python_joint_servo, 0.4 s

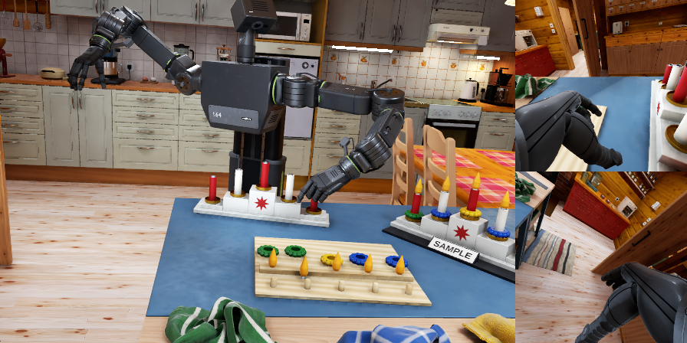R joints -14 128 27 114 101 -54 45, 494 -282 336, 0 0 -100, 100 0 0, 81, tips 13 -10 103, 18 89 104, 3 90 105, -11 90 102, -24 88 86. L joints 83 87 -99 88 140 -59 -37, 431 400 111, -26 -47 -84, -88 47 0, 42, tips 13 -2 105, 13 -76 106, 5 -37 60, -8 -34 53, -18 -33 48. Torso joints 708. Base. Camera 1519 724 480, -88 -39 -26, -42 91 7
right.servo_j([-0.251, 2.226, 0.473, 1.993, 1.761, -0.946, 0.793])
right.gripper.move(0.081)
right.move_thumb(0.013, -0.010, 0.103)
right.move_index(0.018, 0.089, 0.104)
right.move_middle(0.003, 0.090, 0.105)
right.move_ring(-0.011, 0.090, 0.102)
right.move_little(-0.024, 0.088, 0.086)
left.servo_j([1.441, 1.517, -1.729, 1.543, 2.440, -1.024, -0.649])
left.gripper.move(0.042)
left.move_thumb(0.013, -0.002, 0.105)
left.move_index(0.013, -0.076, 0.106)
left.move_middle(0.005, -0.037, 0.060)
left.move_ring(-0.008, -0.034, 0.053)
left.move_little(-0.018, -0.033, 0.048)
torso.move(0.708)
base.move(0.000, 0.000, 0.000)

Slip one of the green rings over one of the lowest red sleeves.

right.servo_j([-0.251, 2.225, 0.471, 1.995, 1.760, -0.945, 0.794])
left.servo_j([1.420, 1.208, -1.797, 1.164, 2.489, -0.915, -0.747])
left.gripper.move(0.043)
left.move_middle(0.005, -0.036, 0.062)
left.move_ring(-0.008, -0.034, 0.055)
left.move_little(-0.018, -0.033, 0.049)
